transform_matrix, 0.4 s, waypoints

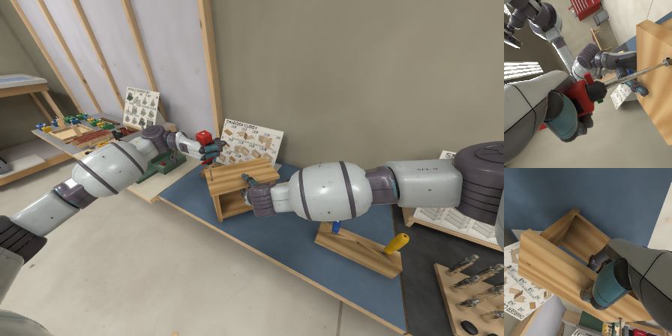R 715 230 968, 74 67 1, 1 0 -100, 11, tips 23 41 152, 36 72 154, 5 73 154. L 704 302 1131, 71 -70 -7, 69 72 -10, 0, tips 12 -56 140, 27 -38 131, 8 -44 97. Base. Head 18 37. Camera 201 27 1449, 76 25 -60, 31 -95 0
right matrix: 0.673 0.015 0.740 0.715 -0.740 0.002 0.673 0.230 0.009 -1.000 0.012 0.968; gripper: 0.011; thumb: 0.023 0.041 0.152; index: 0.036 0.072 0.154; middle: 0.005 0.073 0.154
left matrix: -0.122 0.691 0.712 0.704 -0.023 0.715 -0.698 0.302 -0.992 -0.102 -0.071 1.131; gripper: 0.000; thumb: 0.012 -0.056 0.140; index: 0.027 -0.038 0.131; middle: 0.008 -0.044 0.097
base: 0.000 0.000 0.000
head: 0.318 0.645

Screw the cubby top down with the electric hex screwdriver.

right matrix: 0.668 0.020 0.744 0.719 -0.744 -0.004 0.668 0.228 0.016 -1.000 0.013 0.968; gripper: 0.000; thumb: 0.027 0.076 0.137; index: 0.030 0.049 0.143; middle: 0.006 0.060 0.148
left matrix: -0.120 0.703 0.701 0.704 -0.066 0.698 -0.713 0.305 -0.991 -0.132 -0.038 1.123; thumb: 0.017 -0.075 0.133; index: 0.027 -0.035 0.128; middle: 0.009 -0.039 0.093
